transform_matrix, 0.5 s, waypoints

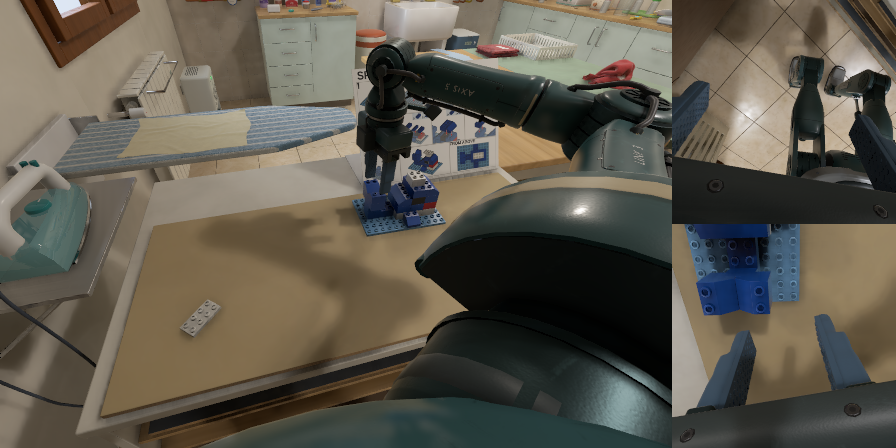R 381 -469 970, 1 0 -100, -93 36 -1, 47. L 300 282 1125, 0 0 -100, 0 -100 0, 110. Base. Head -45 43. Camera 88 -59 1308, 52 -52 -68, -71 -71 0
right matrix: -0.357 -0.934 0.007 0.381 -0.934 0.357 -0.002 -0.469 0.000 -0.007 -1.000 0.970; gripper: 0.047
left matrix: 1.000 0.000 0.000 0.300 0.000 -1.000 0.000 0.282 0.000 0.000 -1.000 1.125; gripper: 0.110
base: 0.000 0.000 0.000
head: -0.787 0.743

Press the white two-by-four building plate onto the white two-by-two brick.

right matrix: -0.033 -0.999 0.006 0.416 -0.999 0.033 0.004 -0.266 -0.004 -0.006 -1.000 0.971
left matrix: 1.000 0.000 0.000 0.301 0.000 -1.000 0.000 0.282 0.000 0.000 -1.000 1.125
